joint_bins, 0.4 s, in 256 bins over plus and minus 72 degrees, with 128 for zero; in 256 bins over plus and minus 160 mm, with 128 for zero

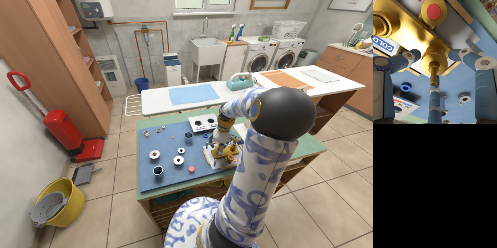R joints 43 17 23 118 -9 47 -114, 414 -150 81, 0 0 -100, -16 99 0, 50, tips 0 -33 146, 29 17 147, -29 16 146. Torso joints 506. Base. Camera 20 130 686, 71 -18 -68, -25 -97 0

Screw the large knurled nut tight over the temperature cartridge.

139 130 141 128 122 129 75 48 128 133 128 124 126 128 132 126 128 128 128 128 128
